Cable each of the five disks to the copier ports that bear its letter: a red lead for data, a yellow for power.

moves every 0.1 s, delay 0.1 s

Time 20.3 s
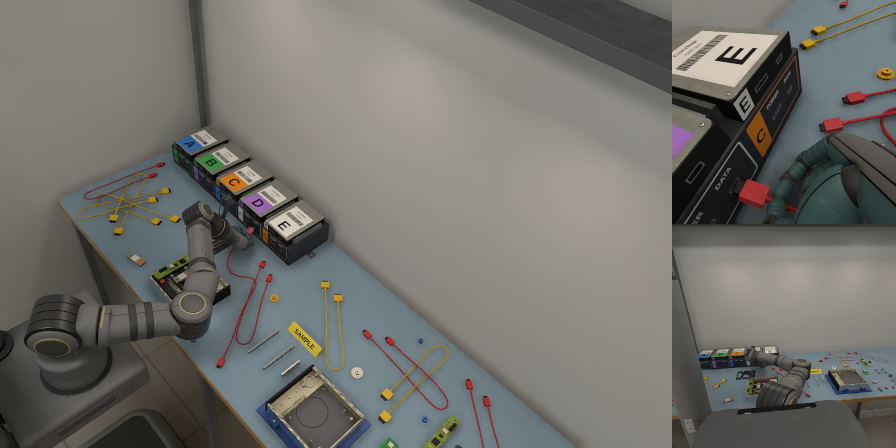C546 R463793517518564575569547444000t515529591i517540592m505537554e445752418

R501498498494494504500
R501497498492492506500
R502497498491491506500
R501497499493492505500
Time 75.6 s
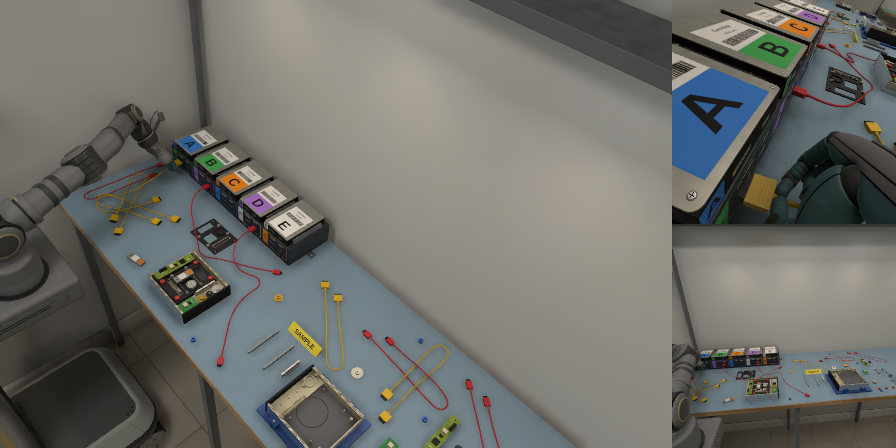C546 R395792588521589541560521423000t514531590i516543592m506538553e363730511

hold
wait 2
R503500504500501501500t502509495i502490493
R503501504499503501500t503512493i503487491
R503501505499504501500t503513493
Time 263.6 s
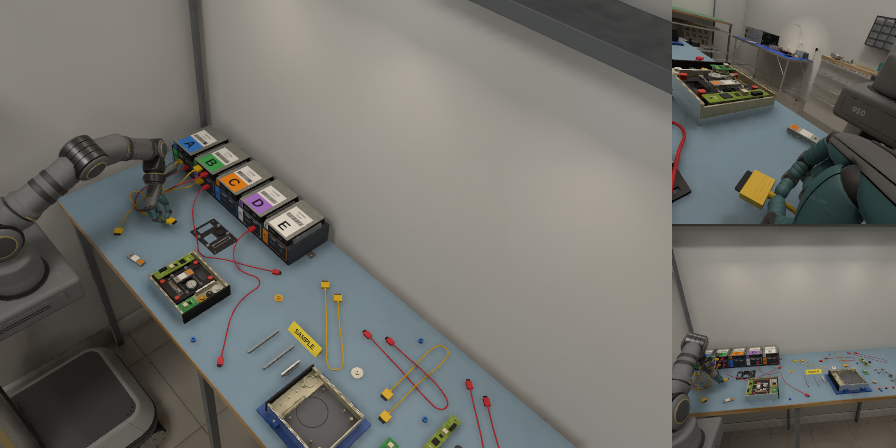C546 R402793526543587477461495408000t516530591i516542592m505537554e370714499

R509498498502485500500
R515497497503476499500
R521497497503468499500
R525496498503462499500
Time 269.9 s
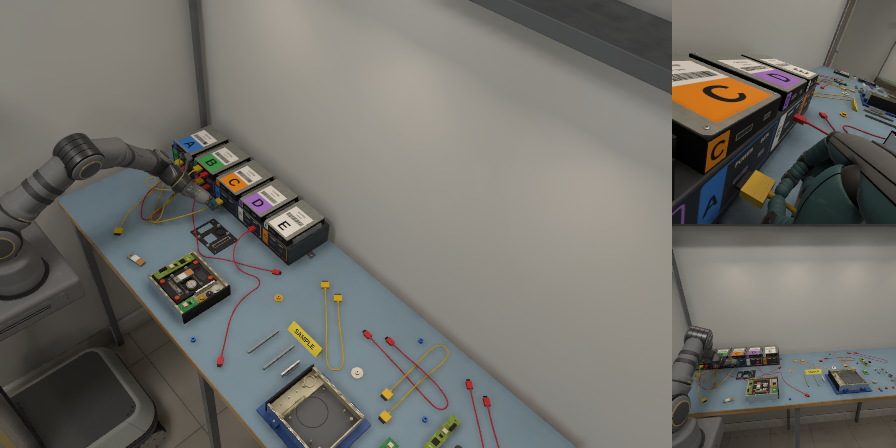C546 R435791545539587530572491432000t515530591i516543592m506538554e372706490

R502500497500492500500
R504500495500486499500
R504500494500484500500
R504500495500484500500
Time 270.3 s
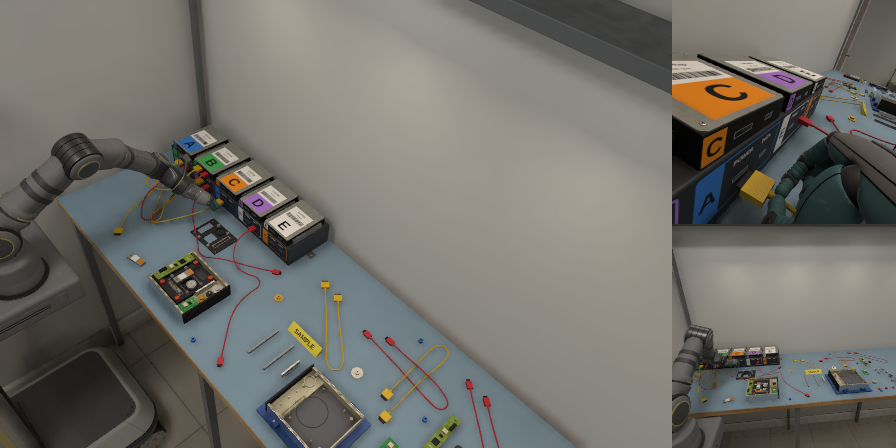C546 R436791544537587533578491438000t515530591i516543592m506538554e372705489

R502500495500488500500
R501500497500492500500
hold
hold
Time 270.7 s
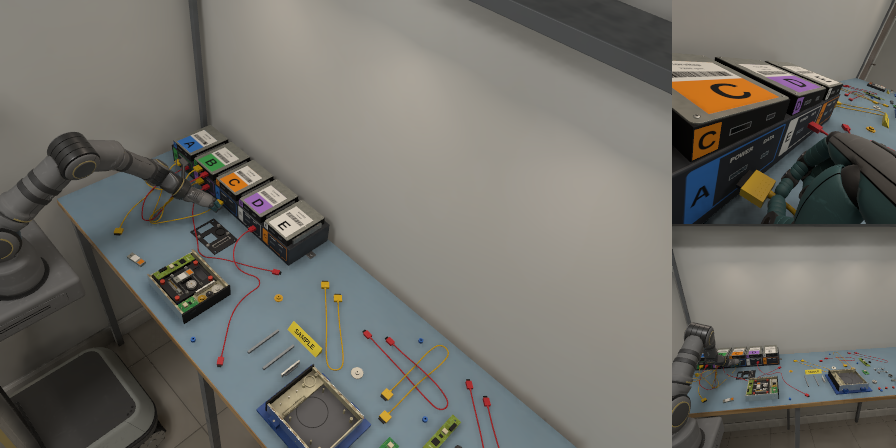C546 R436792543532587537585491449000t515530591i516543592m506538554e372702486

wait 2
R501499501
R501499502
R502499503
R502499503
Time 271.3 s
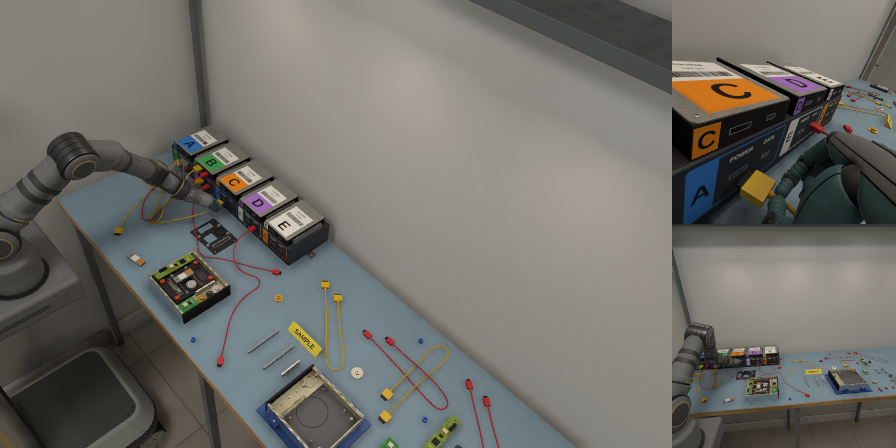C546 R436792543532587538586491449000t515530591i516543592m506538554e372702485

R503499503
R503499503
R503499503
R503499502500502500500
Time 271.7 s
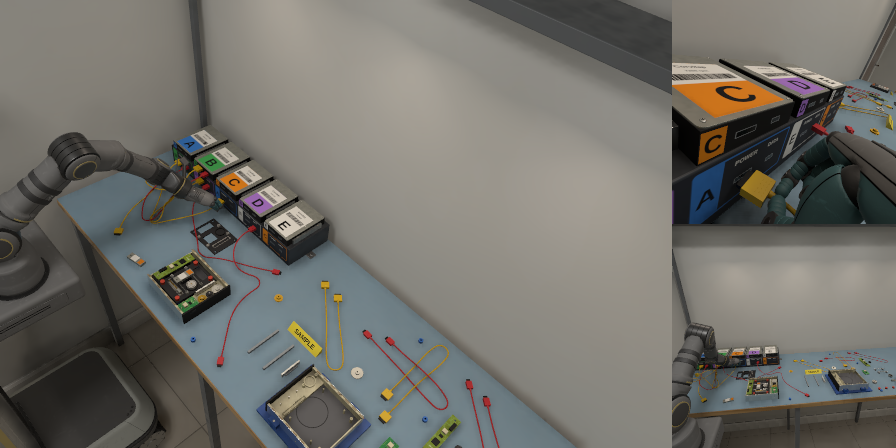C546 R437791544532587538586491449000t515530591i516543592m506538554e372702486

R502500501500507500500
R500500500500512500500
R499500500500516500500
R498499501500518500500
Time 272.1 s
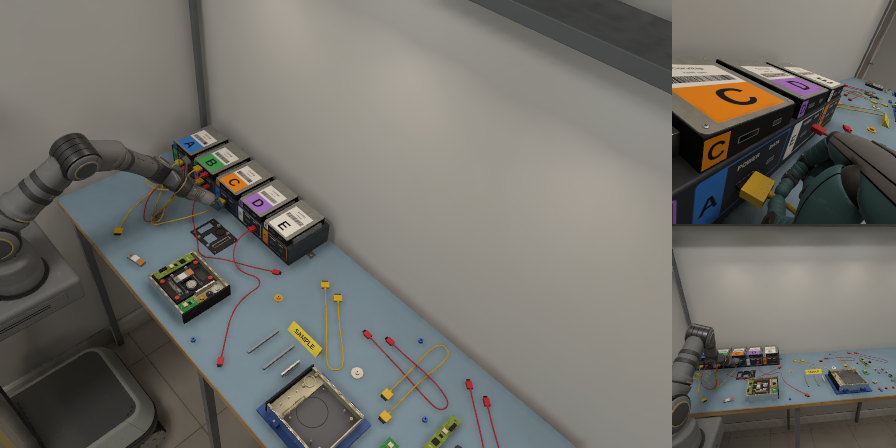C546 R438791545534587536583491445000t515530591i516543592m506538554e372703487

R498499503499517500500
R499499504499514500500
R499500505499509501500
R500500506
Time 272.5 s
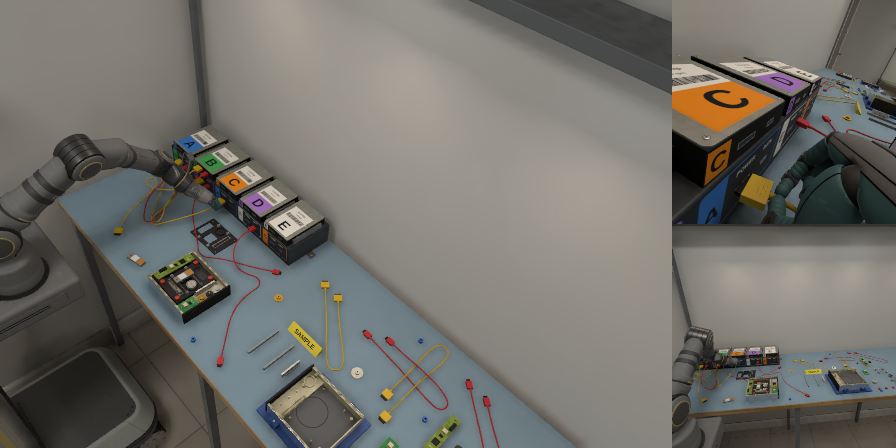C546 R437791545539587529572490431000t515531591i516543592m506538554e372707491

R500500506500501501500t500506497i501494496m500500499
R500500506500499500500i502493496
Rt500507496i502492495
R501499505t500508496i502491495
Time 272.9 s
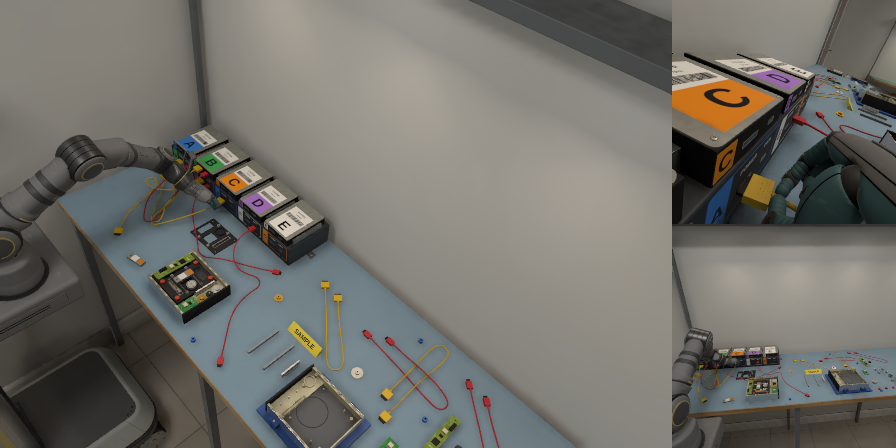C546 R437791546540588527569491428000t515531591i516543592m506538554e372708492

hold
Rm500500499
hold
hold
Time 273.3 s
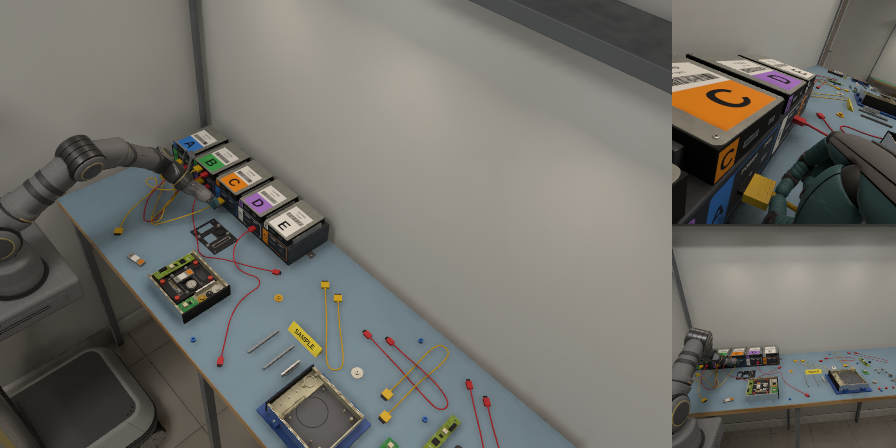C546 R437791546540587527570490429000t515531591i516543592m506538553e372708492

hold
R502500503500501500500
R502500502500502500500
R502500501500505500500
R502499499500507500500
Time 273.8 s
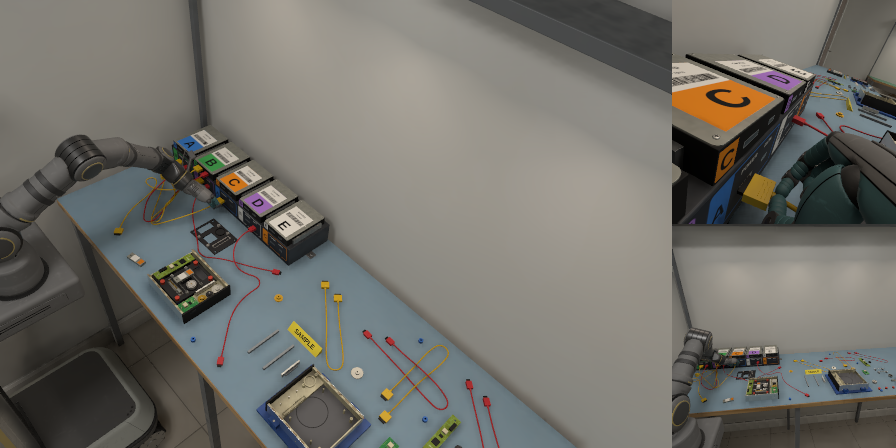C546 R436791546540587527569490428000t515531591i516543592m506538552e372708492

R502499498500509500500
R501499498500510501500
R501500498500511501500i502491494
R501500498500510500500
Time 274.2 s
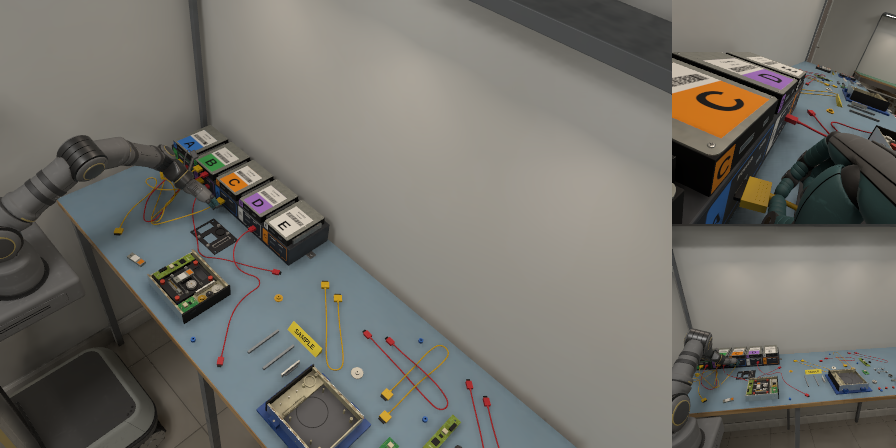C546 R437791545542587524563490423000t515531591i516543592m506538552e372710493

R501500498500508500500t500507496i501492495
R501500499500506500500t500505497i501494496
R500500500500502500500t499504498i500495497m500500501
R500499501500498500500t499504498
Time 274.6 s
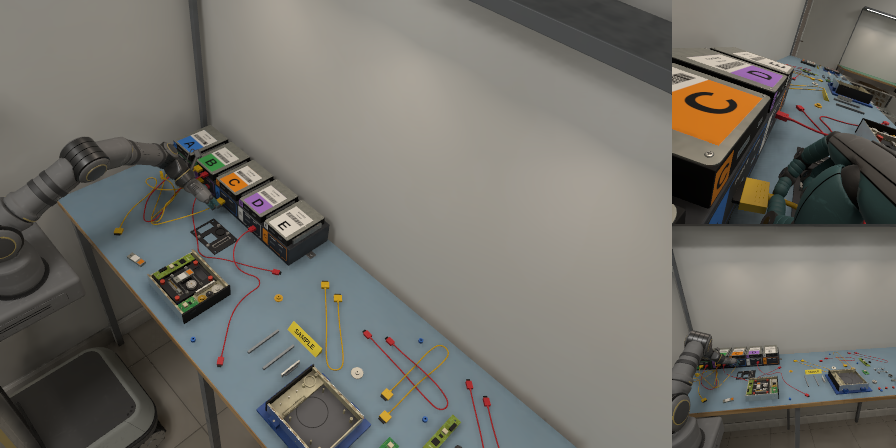C546 R437791544544588520556491417000t516531591i518542592m506538552e372712495

R500500502500494500500t499505497
R501499503500492500500t500505498m500500501
R501499503500493500500
R501500503500494500500t500505497
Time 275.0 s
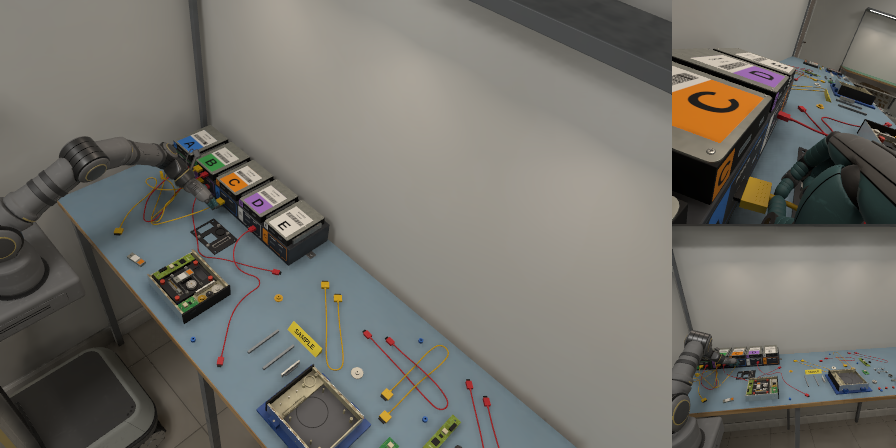C546 R437791545543588521558491419000t515530591i516542592m506537553e372711495

Rt500506497i501494496
Rt500507497i501493496m500500499
Rt500508496i501492495
Ri501492495
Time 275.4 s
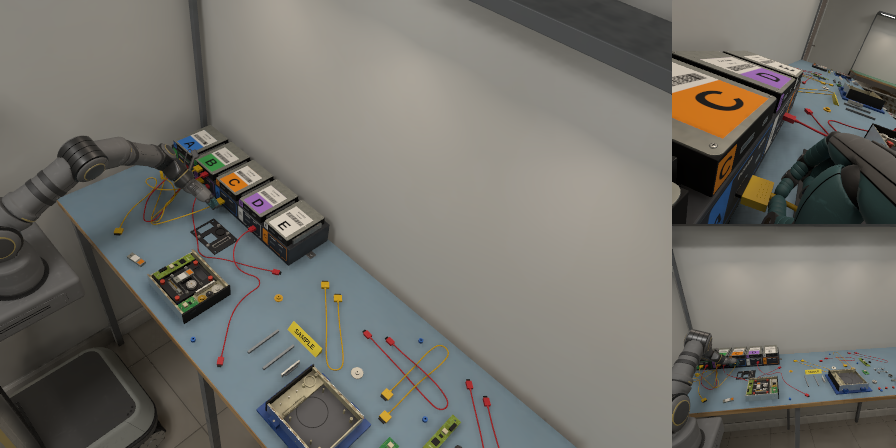C546 R437791545542588523562490422000t515531591i517542592m506537554e372710494

Rt500508496
Ri500492495
hold
Rt502510495i502491494
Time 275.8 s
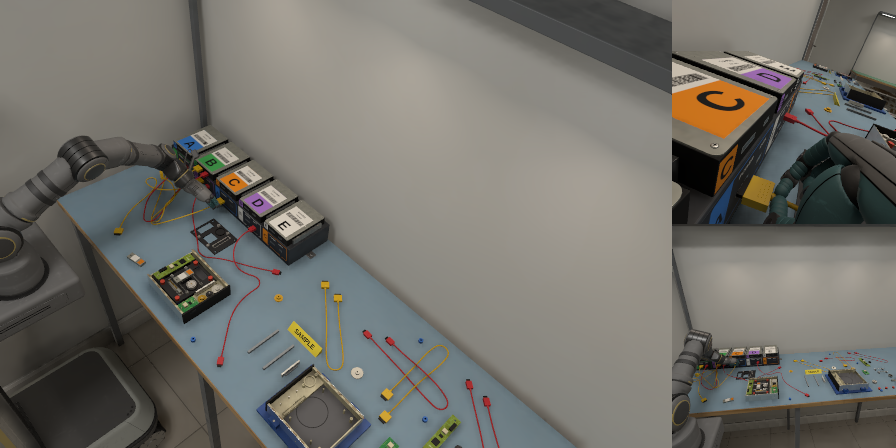C546 R437791545542588523562490422000t514531591i516542592m506537553e372710494

R501500502501503500500t502513493i503488491
R501500504501507500500t502514492
R502501506501509499500i503487490
R504501508500508499500
R505501509500506499500
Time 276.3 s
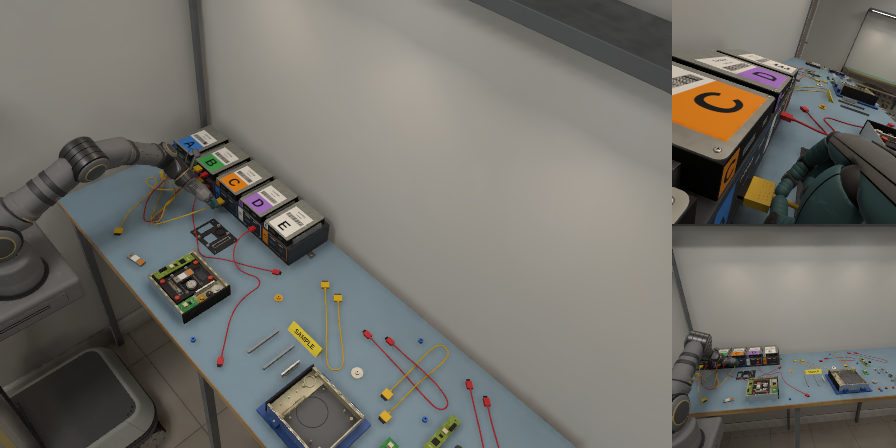C546 R437791546544587521557491419000t514532591i516542592m506537553e372712495

R506501510500503500500
R506501509
Ri503487491
hold
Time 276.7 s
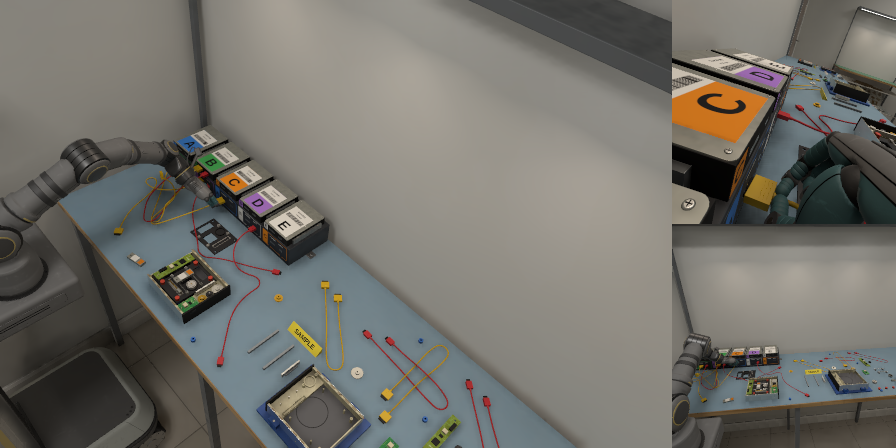C546 R437791547545587519554490416000t514532590i516543591m506537553e372715497

hold
hold
hold
R503500504
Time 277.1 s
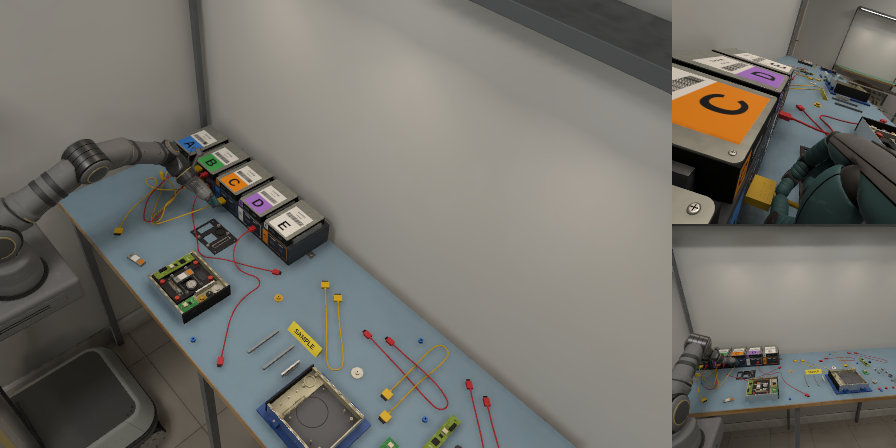C546 R437791547545587519554490416000t514532590i516543591m506537553e372715497

R502500502
R501500502t502508495i502492494m500500502
R500500501t501501498i500502498m500499503
Rt501495500i499509500m500499507
Rt501494501i499509501m500500505
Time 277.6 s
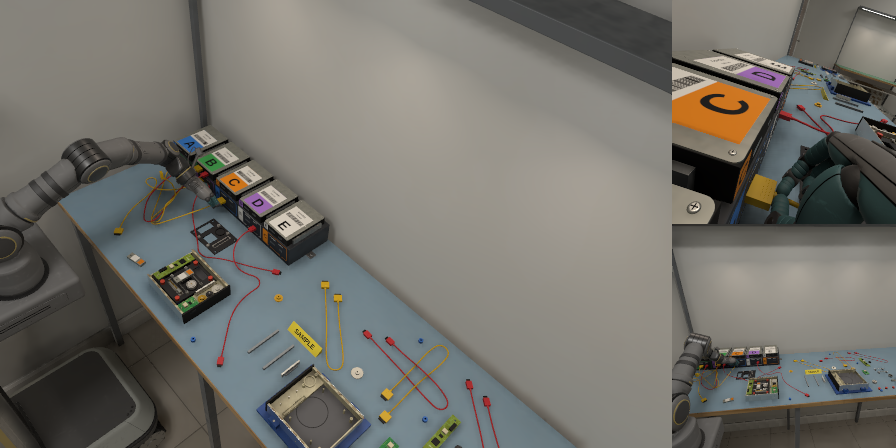C546 R437791547545587520554491417000t514532589i516545591m506537555e372715497

R498496498t501492501i499508501m500500503
R496490496t501493501i499503500m499500504
R493479492t502495501
R489468488t501497501i500502500m500500502
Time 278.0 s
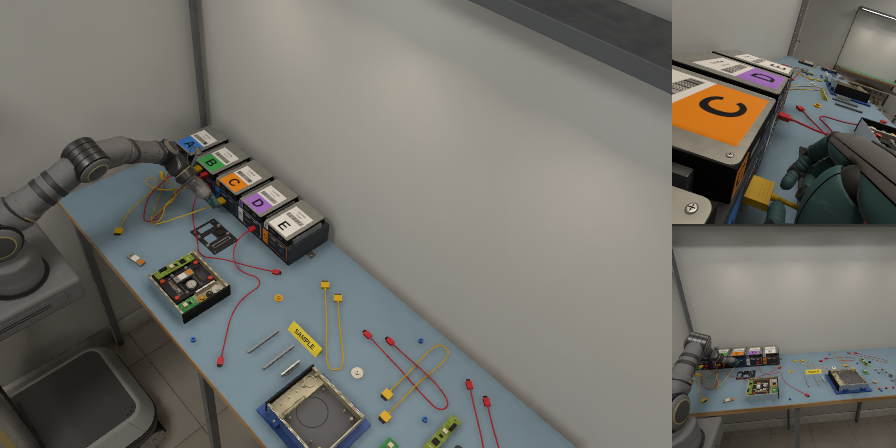C546 R437790547545587520554491417007t514525590i515553591m505536561e372714497

R487462486t500499500
R486462485t499500500i500501500
R489468488
R491477491
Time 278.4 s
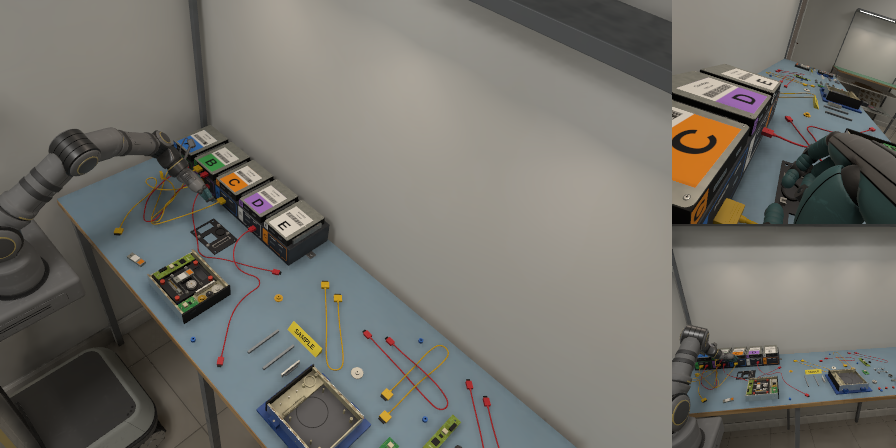C546 R433779543545587520554491417009t515524590i515555592m505536562e369705492

R495486494
hold
hold
hold
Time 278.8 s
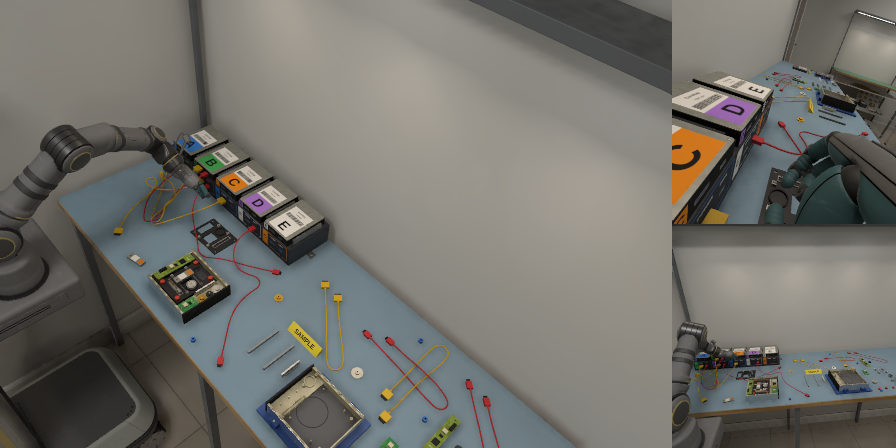C546 R431775541545587520554491417009t514524591i515555592m505536562e367700489

hold
R498499501500497500500
R494498503501493501500
R486496506501486502500
R478495509501478503500
R470493512501470504500e486474476
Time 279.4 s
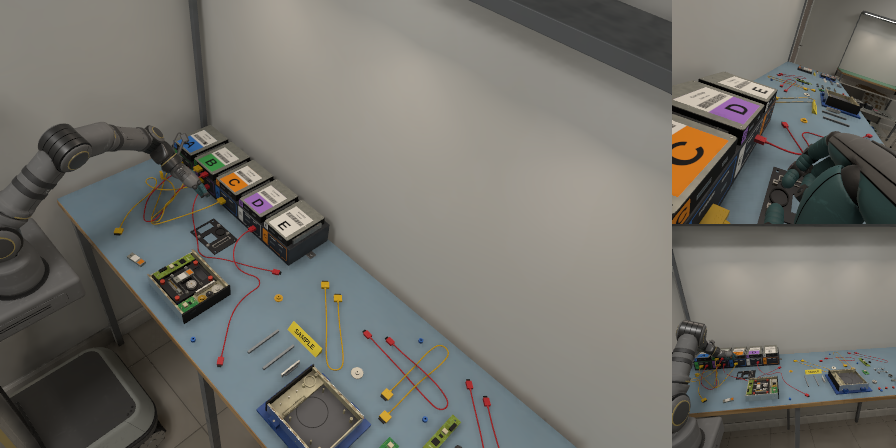C546 R429774542543587522559491420009t514524591i515555592m505536562e366698488

R465492514501464505500
R461493517501460505500
R459496520501458505500
R458500523501458504500
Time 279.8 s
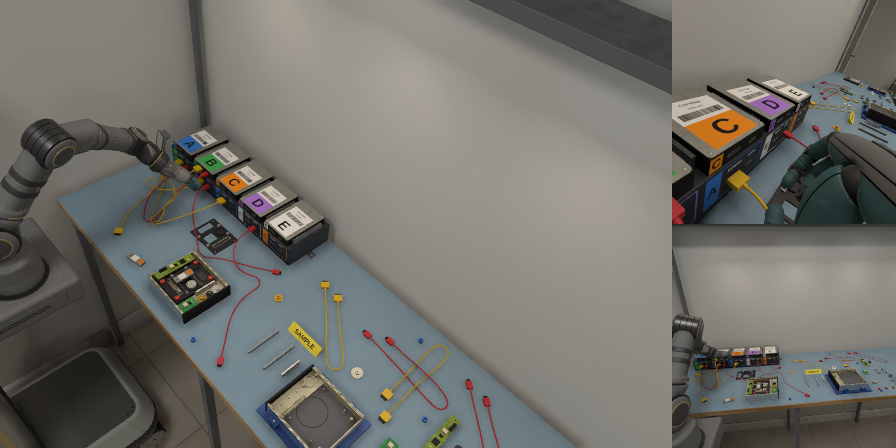C546 R420772546530589535582495443009t514524591i515555592m505536562e362690481

R458504525501458503500
R458509527501458502500
R458513529502459502500
R461515529502462501500
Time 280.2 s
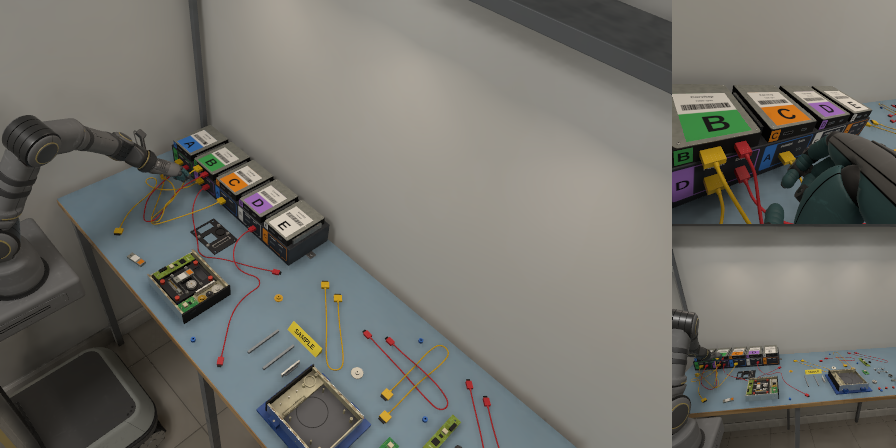C546 R406773554509589545599498483009t514524591i515555592m505536562e357685476

R466515527502467501500
R474512521502475501500
R482508515502482501500
R490505508
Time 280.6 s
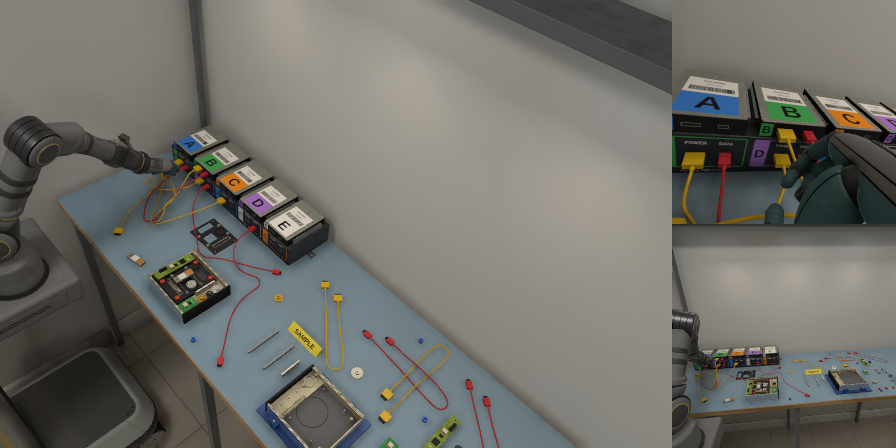C546 R395777563492588546598499520009t514524591i515555592m505536562e358686476

hold
hold
hold
hold
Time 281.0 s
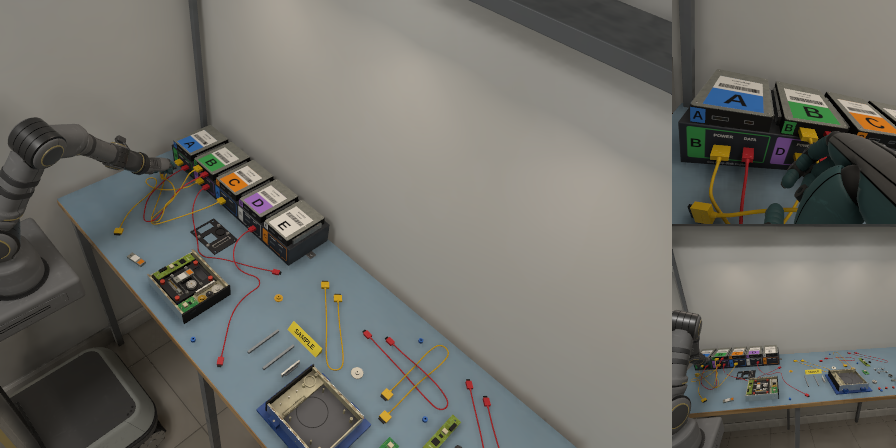C546 R392779565487588547596499528009t514524591i515555592m505536562e360687476

R499503504498498500500
R497507509496497500500
R494515518492494499500e508513518
R491521526489491498500
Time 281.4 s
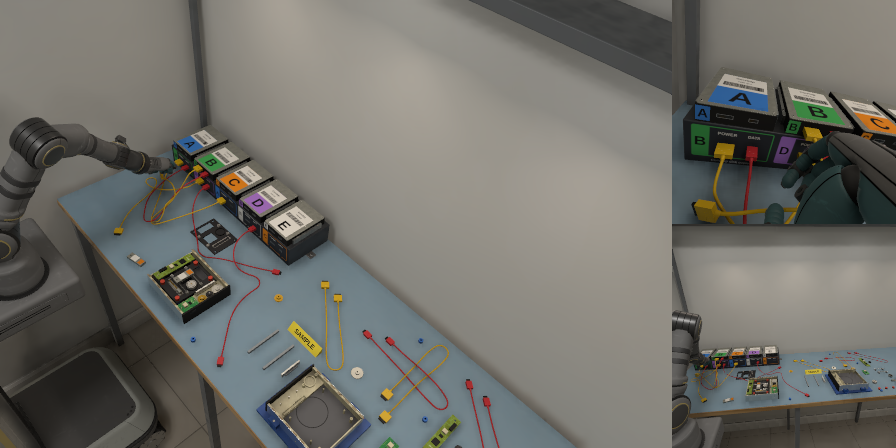C546 R392780566486588545595500530009t514524591i515555592m505536562e360687477

R489527532486489497500
R487530534485488496500
R488530531486489496500
R490528525488491497500
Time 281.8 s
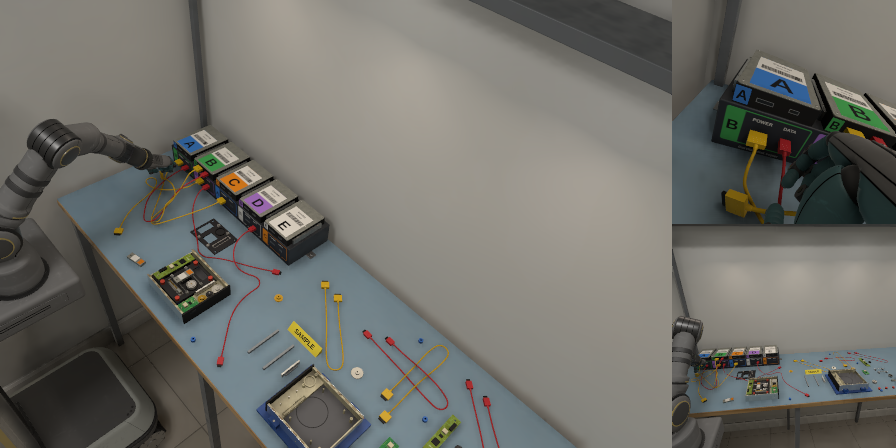C546 R388788575485594531592502540009t514524591i515555592m505536562e363694486

R494525516492494498500
R497521508
R499516503
R500512501
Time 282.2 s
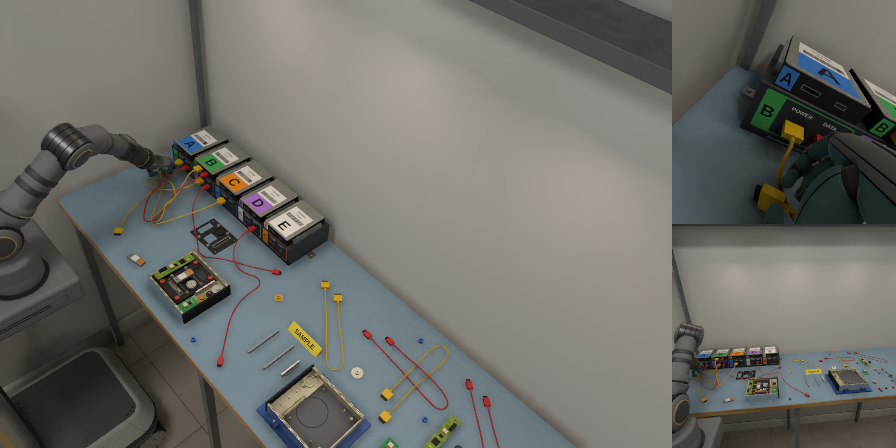C546 R386795580485597521589503546009t514524591i515555592m505536562e365702493

R500507500
hold
hold
hold
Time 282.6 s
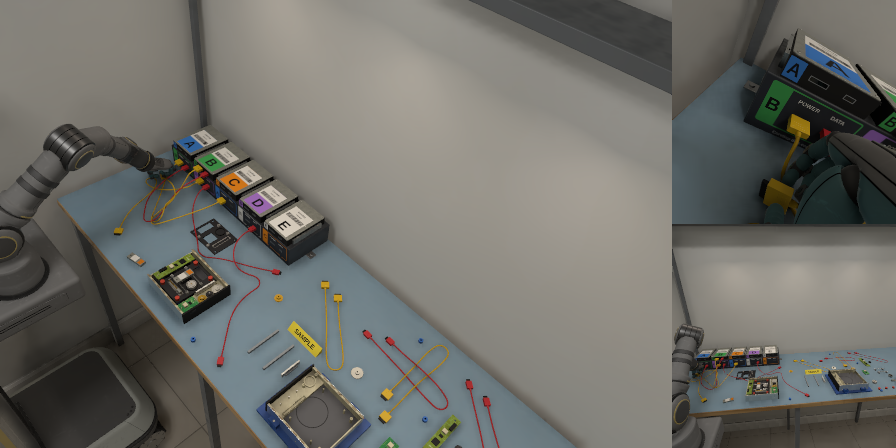C546 R386798580486597521589503546009t514524591i515555592m505536562e366703495

hold
Rt500505500i500495500
hold
Ri500495500
Ri500495500
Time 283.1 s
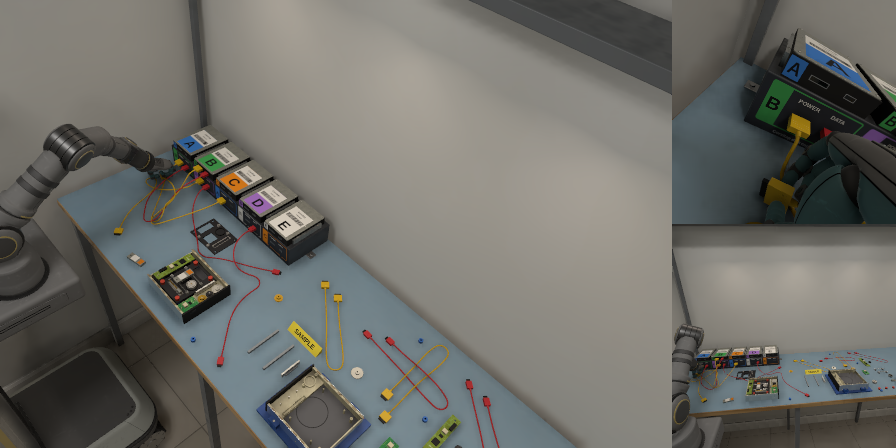C546 R386798580486597521589503546005t514527591i515552592m505536562e366703495

Ri501495500
Rt500501500i501495500
Rt500503500i501495500
Rt501504498i501495497
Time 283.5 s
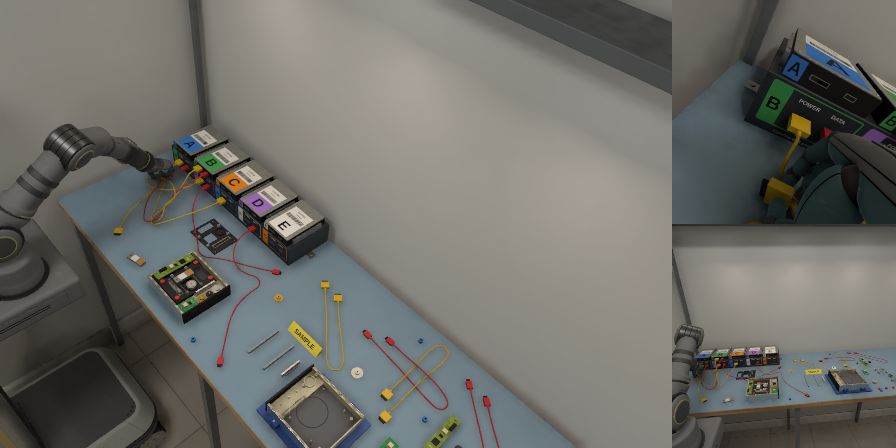C546 R386798580486597521589503546001t514529591i516547592m506536562e366703495

Rt502514492i503486490m500500498
Rt504523484i505479482m500500497
Rt504525482i506477480
Rm500500497
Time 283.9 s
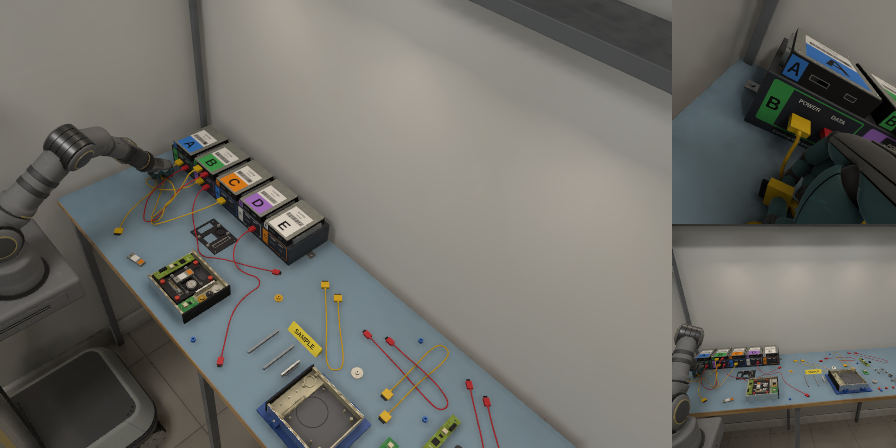C546 R386798580485597521589503546000t515530591i516546592m506536560e366703495

R500498500501501500500t504525481
R500496500501502501500i506476479m500500497
R501491500503505503500
R501485500505508505500
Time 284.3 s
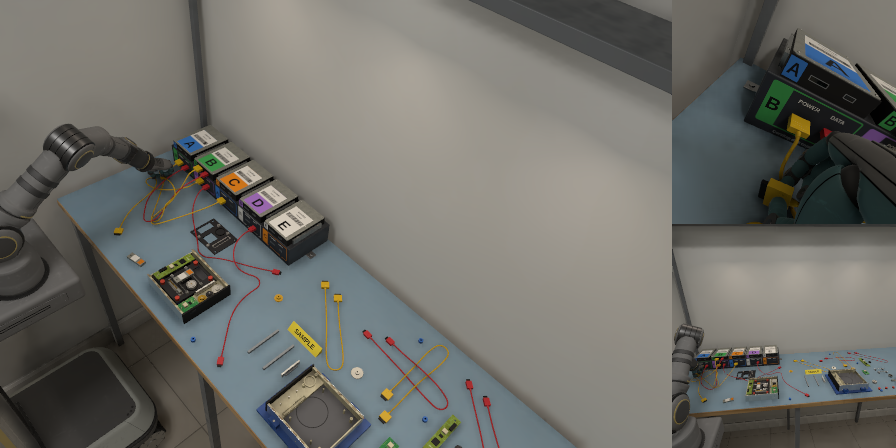C546 R386798580486597522589503545000t514530591i516546593m506536557e366703495

R501482500507510505500t505526480i506476477m500500497
R501482500507510505500
R500487500
R501491500503504502500
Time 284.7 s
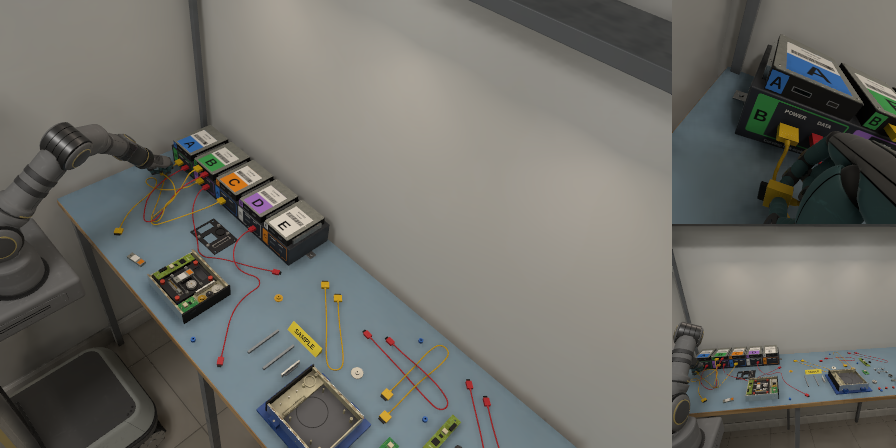C546 R386793581483594528593505538000t514530591i516546593m506536554e365701493

Rm500501499
R501498500501501501500
hold
hold
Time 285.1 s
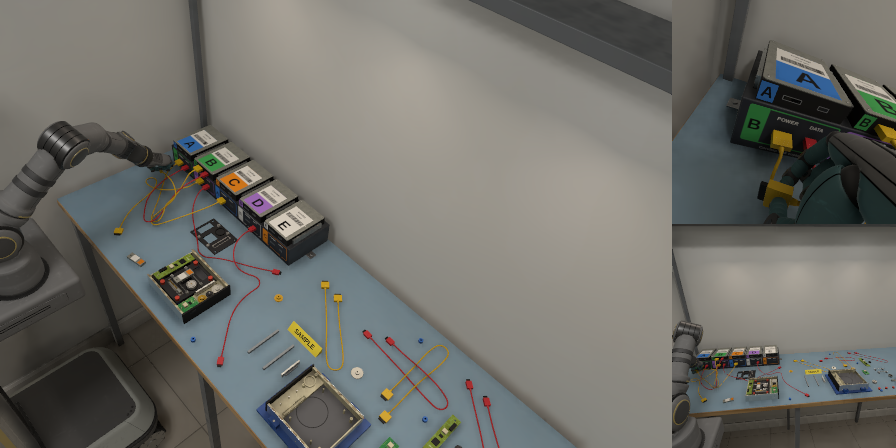C546 R386791581483593531594506535000t514530591i516546593m506537553e365700492

hold
R500498500500502502500
R501497500500505504500
R502494501500510508500
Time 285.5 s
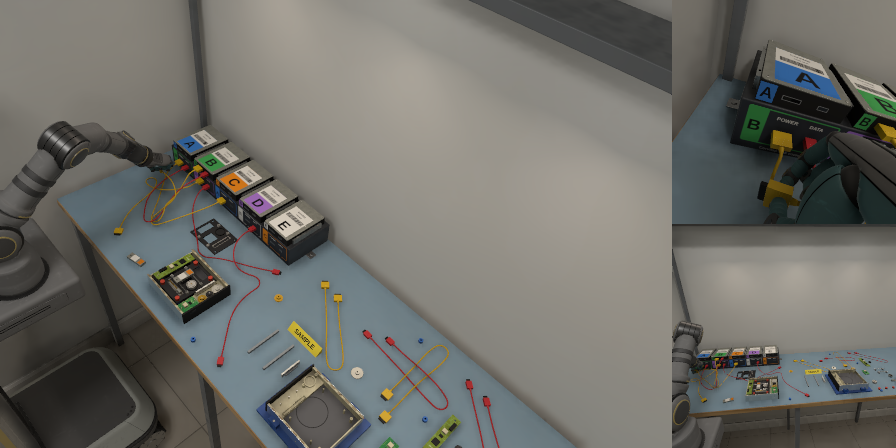C546 R386791581482593532594507533000t514530591i516546593m506537553e365700492

R503491502501515512500
R503489502502518515500
R504488502503520517500
R503487502504521517500
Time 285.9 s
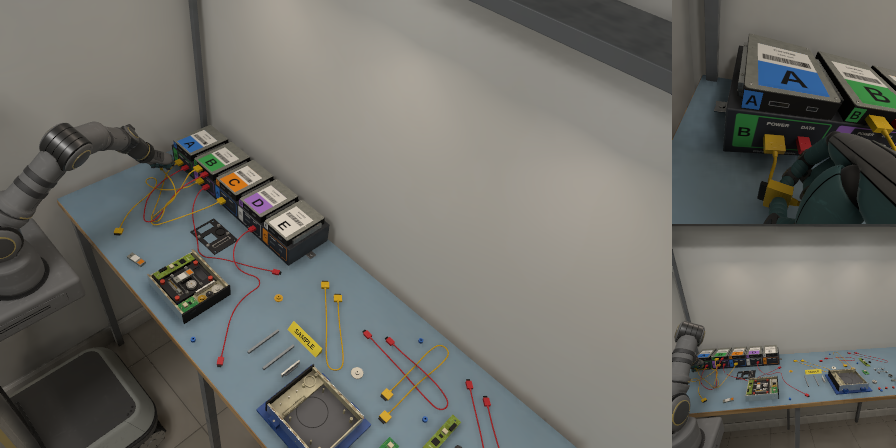C546 R387788582476590536596518520000t514530591i516546593m506537553e366700491

R504487502505522517500
R504487502506521517500
R504488502507521517500
R504489502507520518500
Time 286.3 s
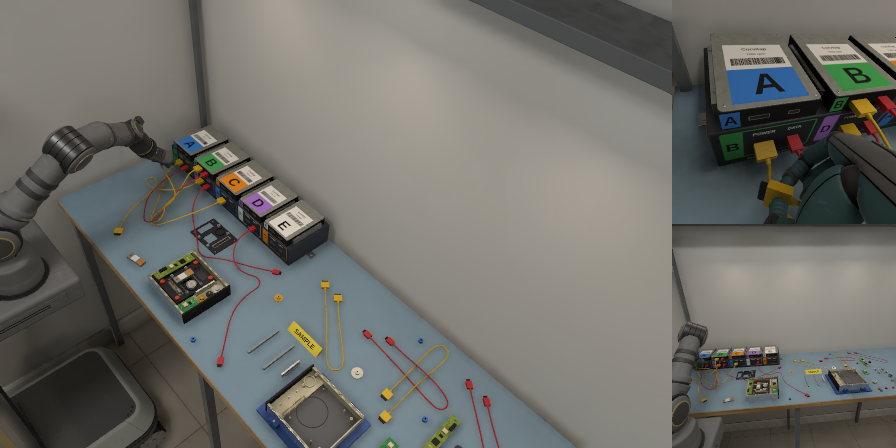C546 R387785583470583547594534500000t514530591i516546593m506537553e368701490

R503490503505518519500
R504492503504517520500
R503493504503516522500
R504495503503516523500
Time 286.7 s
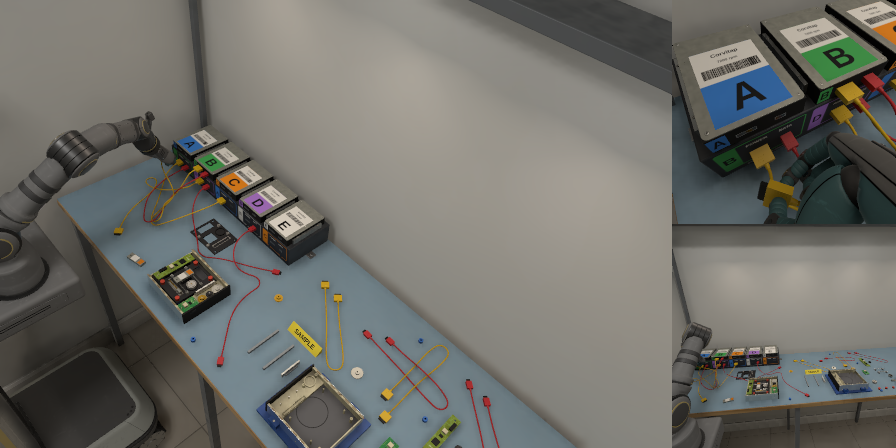C546 R388781584465574558584552485000t514530591i516546593m506537553e370702488

R504496503504516524500
R504496503505516524500
R504496503507516524500
R503496502508515522500
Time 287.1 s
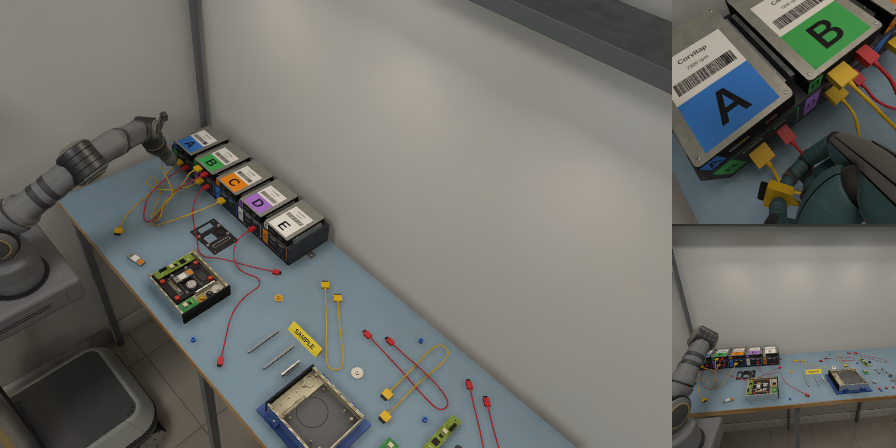C546 R389780585459562567565571475000t514530591i516546593m506537553e375707486

R503497501508514519500
R502497501507511515500
R501499501505508511500
hold
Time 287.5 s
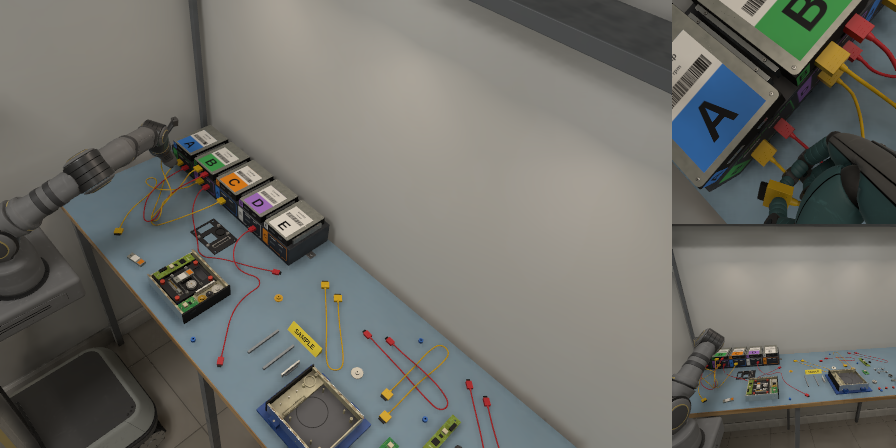C546 R390779586458548577546584473000t514530591i516546593m506537553e379710483

R500500500502503503500
hold
hold
hold
